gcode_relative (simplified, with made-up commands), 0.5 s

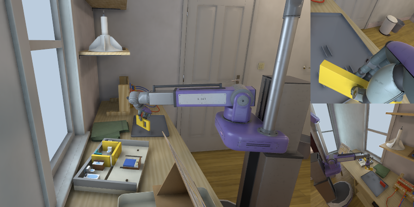R 619 -204 946, 18 -19 -96, -72 -70 0, 9, tips 15 33 122, 24 57 122, 6 58 123, -8 29 72, -17 31 64. Base. Camera 424 1068 1471, 8 -95 -30, -100 -9 1

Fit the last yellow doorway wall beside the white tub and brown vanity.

G91 G1 X1.5 Y74.1 Z11.5 A0.4 B-0.5 C20.1 S0.0
